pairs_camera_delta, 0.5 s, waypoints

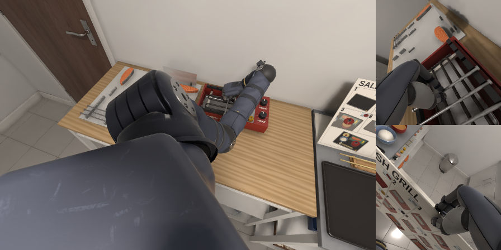R 462 438 81, -19 48 86, 89 45 -5, 0, tips 15 39 124, 21 54 125, 4 50 126, -13 46 121, -27 50 109. L 197 -120 819, 1 56 83, 94 28 -20, 0, tips 16 -38 125, 16 -54 126, 6 -45 64, -10 -42 57, -22 -41 52. Base. Head 73 56. Camera 696, 0 -56 -83

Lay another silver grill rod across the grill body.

R: position x=+0 y=-1 z=-1 thumb thumb_x=-2 thumb_y=+15 thumb_z=-5 index index_x=+0 index_y=-9 index_z=-4 middle middle_x=+0 middle_y=-5 middle_z=-2 ring ring_x=+1 ring_y=-2 ring_z=-1 little little_x=+0 little_y=+0 little_z=+0 | L: position x=-1 y=+2 z=+2 rotation rx=+0.0 ry=+0.0 rz=-0.1 thumb thumb_x=+1 thumb_y=-6 thumb_z=-2 index index_x=+1 index_y=+6 index_z=-2 middle middle_x=+0 middle_y=+0 middle_z=+0 ring ring_x=+0 ring_y=+0 ring_z=+0 little little_x=+0 little_y=+0 little_z=+0 | base forward=+0 left=+0 turn_left=+0.0 | head pan=-0.1 tilt=+0.0
